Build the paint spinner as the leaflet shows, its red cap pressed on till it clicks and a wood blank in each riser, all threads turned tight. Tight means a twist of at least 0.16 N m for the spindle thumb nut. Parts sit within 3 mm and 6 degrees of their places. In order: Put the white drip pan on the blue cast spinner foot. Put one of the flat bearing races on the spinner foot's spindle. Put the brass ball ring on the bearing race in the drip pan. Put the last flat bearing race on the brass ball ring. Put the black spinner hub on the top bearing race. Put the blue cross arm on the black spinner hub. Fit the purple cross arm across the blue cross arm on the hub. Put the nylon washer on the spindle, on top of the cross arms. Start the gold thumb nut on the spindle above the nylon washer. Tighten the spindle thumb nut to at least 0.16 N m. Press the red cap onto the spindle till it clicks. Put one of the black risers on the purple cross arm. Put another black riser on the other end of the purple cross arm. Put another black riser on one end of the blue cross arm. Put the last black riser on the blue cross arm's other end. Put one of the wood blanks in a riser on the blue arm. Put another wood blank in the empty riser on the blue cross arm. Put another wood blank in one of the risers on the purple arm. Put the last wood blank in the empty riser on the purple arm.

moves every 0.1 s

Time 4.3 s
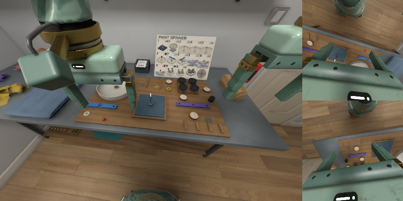C546 R557542291500600499400500504110e621513267 L475547291500600501400500504110e402493282 E502547

hold
R500497499 L500497499
R500491498e500490496 L500491498e501488494
R500484498e500480492 L500484498e501478490
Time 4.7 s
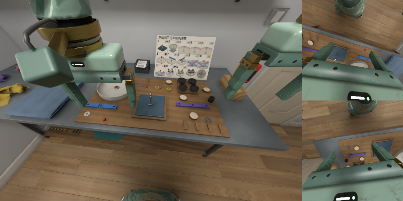C547 R557541292500600499400500504110e621514267 L475546291500600500400500503110e402493281 E502547

R500478498501500500500e499474491 L500478498501500500500e501473488
R500474498e498473492 L500474498e502473488
R500475499e498475493 L500475499e502475490
R500478500e498477494 L500479500e501477492
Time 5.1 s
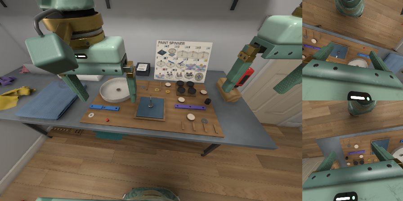C546 R558540295500600500400500504110e620511268 L475545295500600501400500503110e403490280 E502547

R499481500e498478495 L500481500e501479494
R499481500e499479495 L500481500e501479495
R500480500e499478495 L500480500e501479494
R500479500e499478494 L500479500e501479494
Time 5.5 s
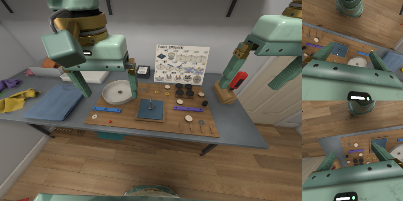C546 R558540299500600500400500504110e619510269 L475545299500600501400500503110e404490281 E502547

R500481500e499479495 L500482500e501480495
R500482500e499479496 L499482500e501480495
R500484500e499480496 L500483500e501480496
R500489500e500484497 L500489500e501483499
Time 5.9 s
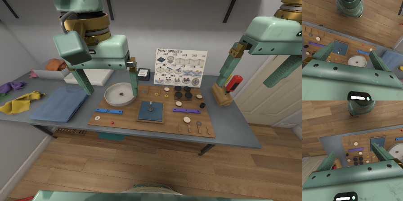C546 R558541302500600500400500504110e619510270 L475546302500600501400500503110e405489282 E502547

R500495501e500491499 L500496501499500500500e501491500
R500499501499500500500
hold
hold
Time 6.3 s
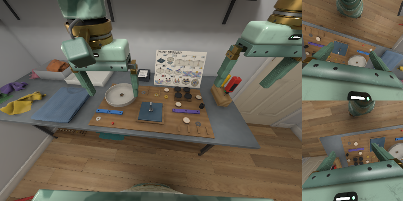C546 R558543303500600499400500504110e619509270 L475548303500600500400500503110e405489282 E502547

R500499498
hold
B502501500
B504503499
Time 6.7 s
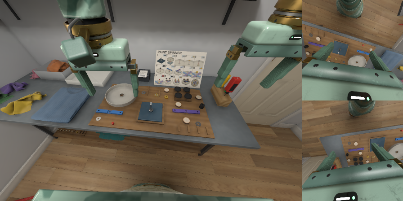C546 R558543303500600499400500504110e619509270 L475548303500600500400500503110e405489283 E502547

B507504498
B511506498
B514508497
B516509497
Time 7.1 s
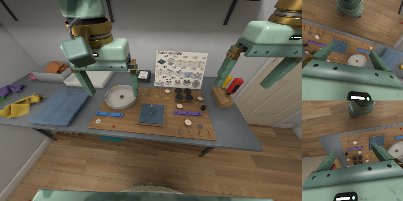C546 R558543303500600499400500504110e619509269 L475548303500600500400500503110e405489282 E502547

B519511496
B521512496
B523513495
B525514495
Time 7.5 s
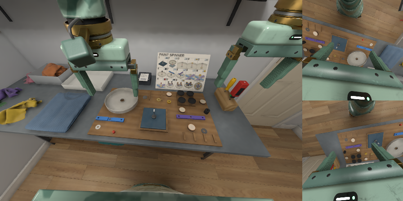C546 R558543303500600499400500504110e620509269 L475548303500600500400500503110e405489281 E502547

B527516495
B528516494
B528516494
B529517494
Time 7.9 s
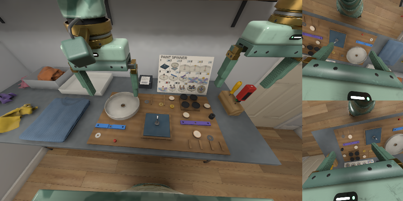C546 R558543303500600499400500504110e620509269 L475548303500600500400500503110e406489281 E502547

B529517494
B528516495
B528516495
B527515494
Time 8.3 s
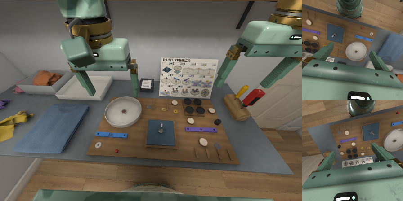C546 R558543303500600499400500504110e620509269 L475548303500600500400500503110e406489281 E502547

B526515494
B524514495
B522513496
B520512496
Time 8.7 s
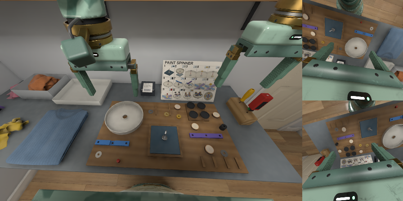C546 R558543303500600499400500504110e620509269 L475548303500600500400500503110e405489281 E502547

B518510496
B516509497
B513507498
B509505498
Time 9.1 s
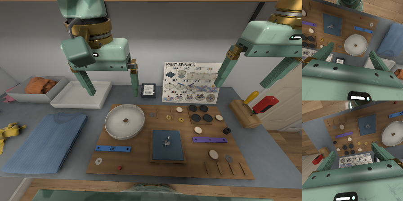C546 R558543303500600499400500504110e619509269 L475548303500600500400500503110e405489282 E502547

B506504499
hold
hold
hold
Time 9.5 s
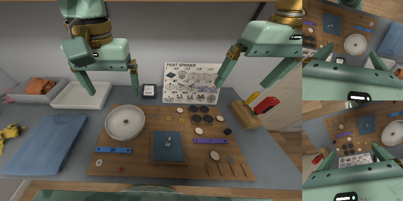C546 R558543303500600499400500504110e619509270 L475548303500600500400500503110e405489283 E502547

E497500
E482500
E461500
E447500
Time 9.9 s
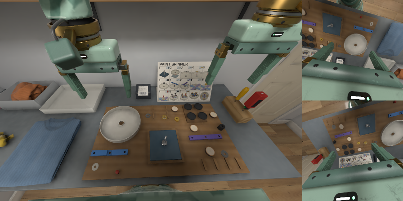C546 R550543308500600499400500495110e615509282 L468548300500600500400500494110e400489273 E496547

E452500
hold
hold
hold
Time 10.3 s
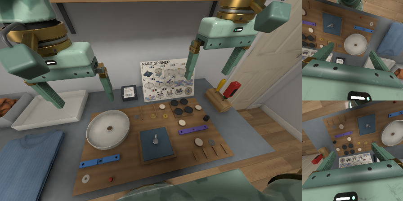C546 R540543314500600499402500481110e607509296 L459548295500600500402500480110e395489259 E488547

hold
hold
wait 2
R505508504500505500500 L495508503500501500500
R511517510500511500500 L488517507500502500500
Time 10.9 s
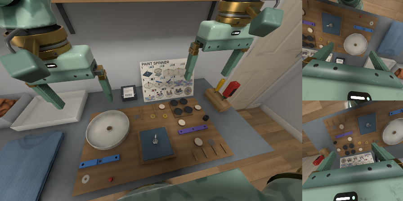C546 R541545316500600499401500486110e607510297 L457550296500600500402500481110e395490260 E488547

R517527518500518500500 L482527512500503500500
R522535522500523500460 L477534516500504500460
R525539524501525500460 L475538517500505500460
R525539525501526500460 L474538517500505500460
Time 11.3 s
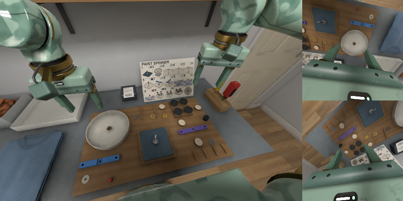C546 R551561325500600499402500521056e614520294 L447566303500600500401500488068e388501263 E488547

R525539524501526500482 L474538517500505500460
R526540524501526500500 L474539518501505500462
R526540525501526500500 L474539518501505500500
R526540525501527500500 L474539517501505500500
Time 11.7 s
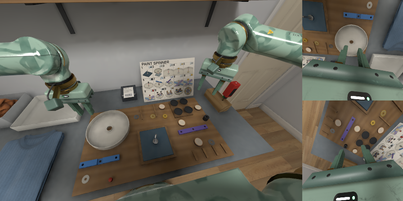C546 R562579336500600499419500558052e619530291 L436583312501600500400501495030e381515265 E488547

R525539525501526500500 L474539518501504500500
R525540525501526500500 L474540518500504501500
R526540525500526500500 L474539518500505501500
R526539525501526500500 L475538518501505500500
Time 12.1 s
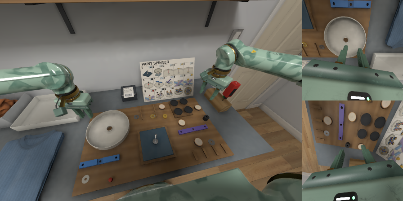C546 R574597347500600499448501585052e620537291 L424601320500600499400500503030e378527266 E488547

R524538524501526500500 L474539518501505500500
R522536523501524500500 L474539518501505500500
R518528518501518499500 L475539518501504500500
R513518513501512499500 L475540518501504500500
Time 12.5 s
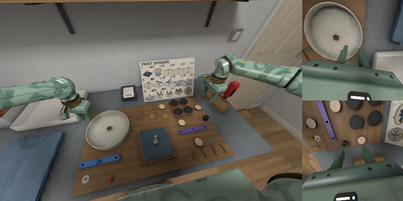C546 R583612356500600499477501597052e618543293 L413619328500600499400500510030e378539268 E488547

R505508507501506500500 L476539517502505500500
L478536515502504500500
L483529512501503501500
L490519508
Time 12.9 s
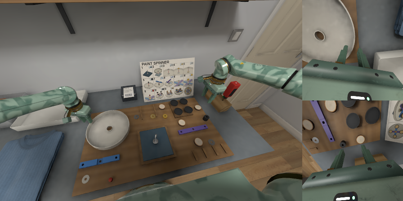C546 R584613357500600500481500598052e618544294 L404634333500600499401500515030e382549271 E488547

L496509504
hold
hold
hold
hold
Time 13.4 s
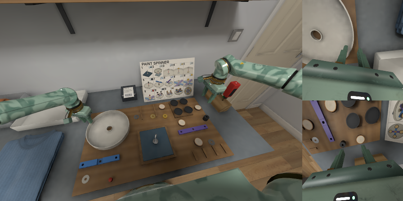C546 R584613357500600500481500598052e618544294 L404635334500600500401500515030e382551271 E488547

L500499501
hold
hold
hold
L501506497
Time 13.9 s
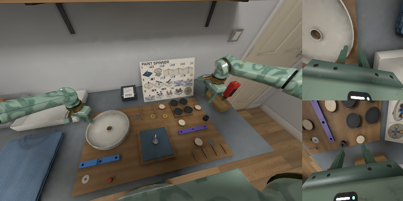C546 R584613357500600500481500598052e618544294 L404635334500600500401500515030e383551271 E488547

L502513495
L502517496
L501518498
L500514499501501499500
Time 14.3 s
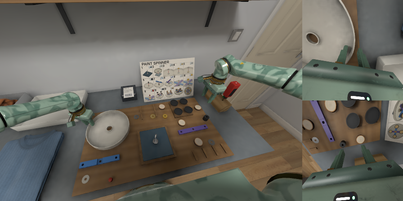C546 R584613357500600500481500598052e618544294 L404642333500600500401500515030e384555271 E488547

L500508499
L500503500500500500500
hold
hold
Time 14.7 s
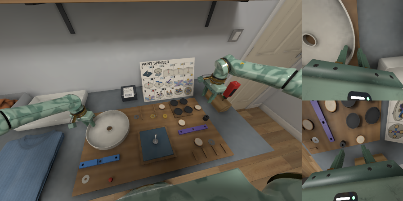C546 R584613357500600500481500598052e618544294 L404645333500600500401500516030e384556272 E488547

L500500499500500500470
hold
hold
hold
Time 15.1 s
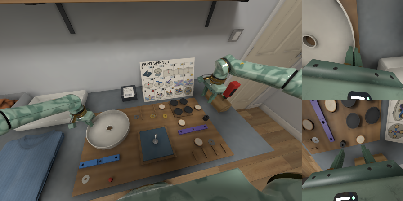C546 R584613357500600500481500598052e618544294 L404645333500600500401500516003e384556271 E488547

L500499500
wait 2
L502488500e498490501
L505475500
L515463501
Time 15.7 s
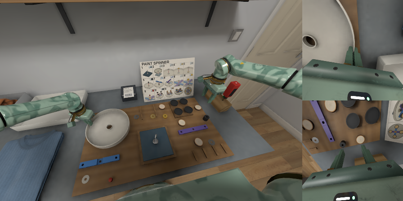C546 R584613357500600500481500598052e618544294 L405640333499600500401499516003e383552271 E488547

R501500499 L525458500
L534460499
L540465497
L545471495
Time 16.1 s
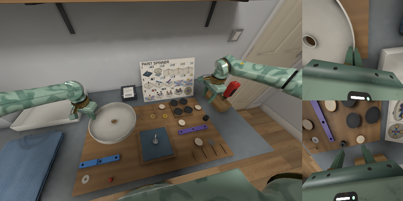C546 R584613357500600500481500598052e618544294 L419623333499600501401499516003e384543274 E488547

L547475492
L548478488500500498500
L548481486e515485513
L549485483e519485515
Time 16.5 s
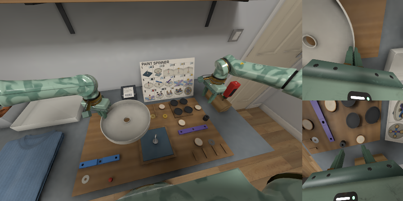C546 R584613357500600500481500598052e618544294 L440614328500600501401499515003e390536279 E488547

L548487480
L547490478
L547493476499500498500
L544496475
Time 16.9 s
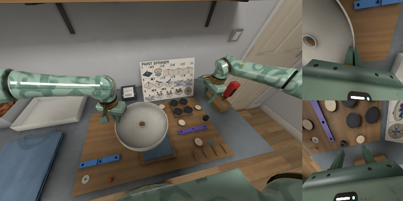C546 R584613357500600500481500598052e618544294 L461610318500600501401500515003e400531286 E488547

L541500475
L530505481
L519508487
L509505493
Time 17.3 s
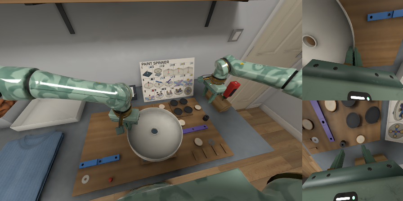C546 R584613357500600500481500598052e617544294 L475612310500600500401500515003e409531291 E488547

hold
hold
hold
L500499500500500498500
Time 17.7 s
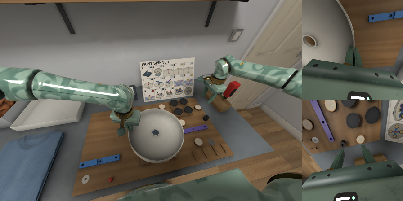C546 R584613357500600500481500598052e618544294 L475613309501600500401501515003e410531291 E488547

hold
L500504499
L501512499499500500500
L501520499
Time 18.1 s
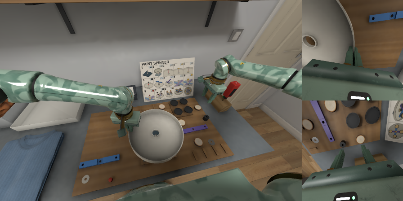C546 R584613357500600500481500598052e618544294 L475614309501600500401501515003e410533291 E488547

L501526499
L500530499
L500532499
L500528499
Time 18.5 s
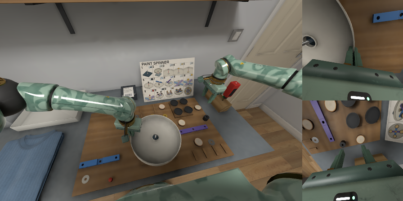C546 R584613357500600500481500598052e618544294 L476629309500600499401501515003e412543292 E488547

L500520499
L501512499
L500505499
hold
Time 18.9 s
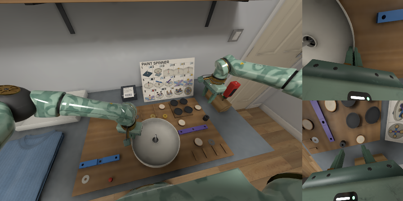C546 R584613357500600500481500598052e618544294 L476636309501600499401501515003e413548292 E488547

hold
hold
hold
L501501500
L501504500
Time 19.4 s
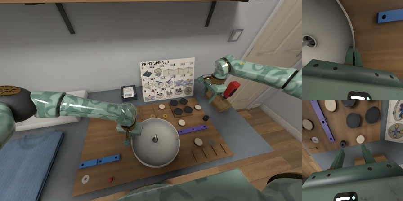C546 R584613357500600500481500598052e618544294 L476636309501600499401501515003e413548292 E488547

L501505500
L501505500
L500506500
L500506499
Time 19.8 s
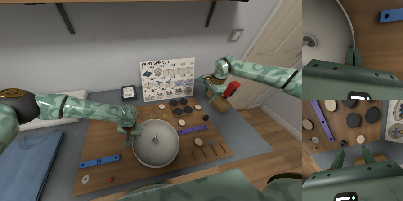C546 R584613357500600500481500598052e618544294 L476639310500600499401501515003e413550292 E488547

hold
hold
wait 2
L500499500
L500500500500500500521
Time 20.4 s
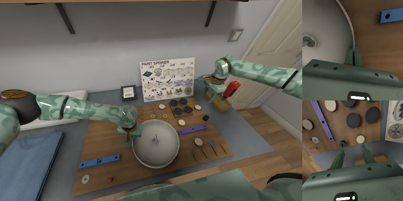C546 R584613357500600500481500598052e618544294 L476640309501600499401501515003e413551292 E488547

L500499499
hold
hold
hold
hold
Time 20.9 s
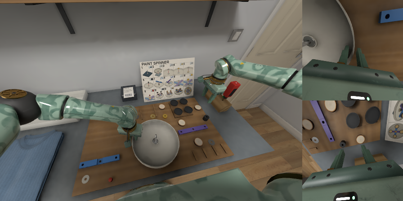C546 R584613357500600500481500598052e618544294 L476640309501600499401501515024e413551292 E488547

hold
hold
hold
L500500499
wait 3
L500490499
L500480500
L499477505500502500500
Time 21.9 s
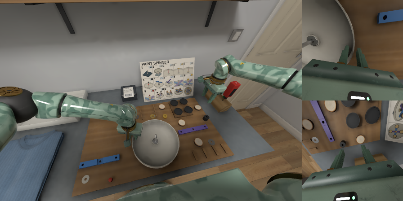C546 R584613357500600500481500598052e618544294 L476636309501600500401501515024e413548292 E488547

L499480511500505500500
L499485521500510500500
L499490530500515500528
L499496534500516500500
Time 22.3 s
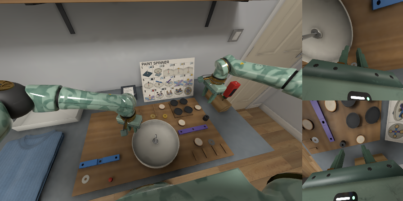C546 R584613357500600500481500598052e618544294 L475629318501600499405501530024e413545293 E488547

L499500534501516500500
L499502533501517500500
L499504533501517501500
L499507534501516500500
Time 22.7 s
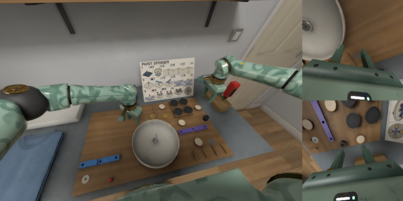C546 R584613357500600500481500598052e618544294 L475630333500600499415501553052e419549294 E488547

L499509534501516500500
L499513534502516500500
L499516531502515500500
L499516521501510500500
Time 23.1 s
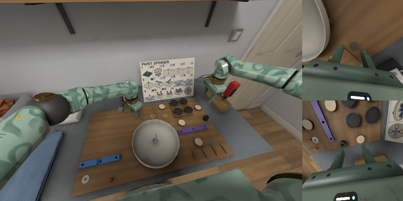C546 R584613357500600500481500598052e618544294 L475635348500600499431501572052e430557295 E488547

L500515512501506500500
L500509505
hold
hold
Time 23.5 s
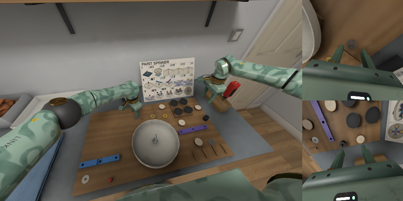C546 R584613357500600500481500598052e618544294 L475639351500600500435501576052e435561294 E488547

L500500500
hold
L500501499
L501508497
L502515496
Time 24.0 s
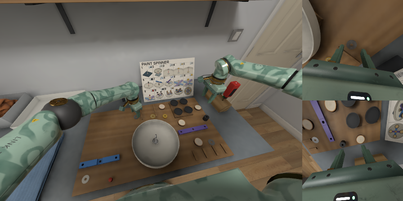C546 R584613357500600500481500598052e618544294 L475641350500600500434500575052e435562294 E488547

L502516497
L501514499
L500510500
L500506500
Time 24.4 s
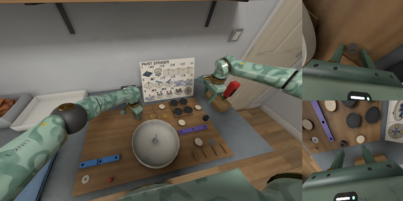C546 R584613357500600500481500598052e618544294 L475647350500600500434500575052e438566293 E488547

hold
hold
L500502499500500500500
hold
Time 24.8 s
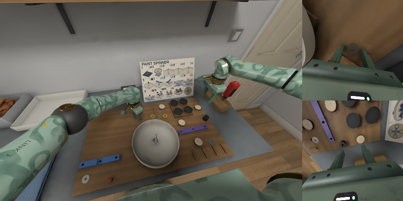C546 R584613357500600500481500598052e618544294 L475647350500600500434500576052e438566293 E488547

hold
L499501499
L499500499500500500497
hold
L499500499500500500497
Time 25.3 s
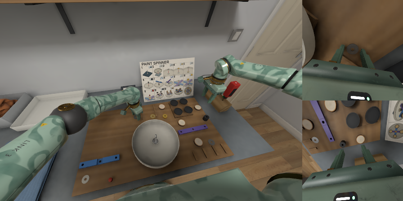C546 R584613357500600500481500598052e618544294 L475647350500600501434500575049e438566293 E488547

hold
L500500499500500500497
hold
L500500499500500500497
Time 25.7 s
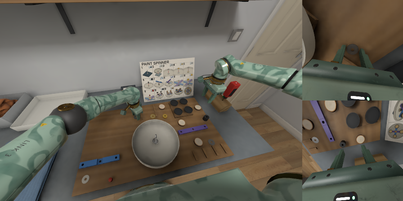C546 R584613357500600500481500598052e618544294 L475647350500600500434500575043e438566293 E488547

hold
L500500499500500500497
hold
L500500500500500500497
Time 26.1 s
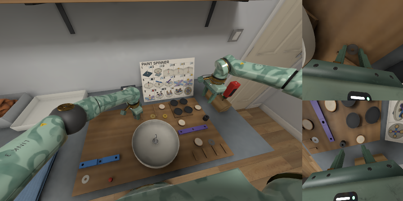C546 R584613357500600500481500598052e618544294 L475647350500600501434500575036e437566293 E488547

hold
hold
hold
L504489497500498500490
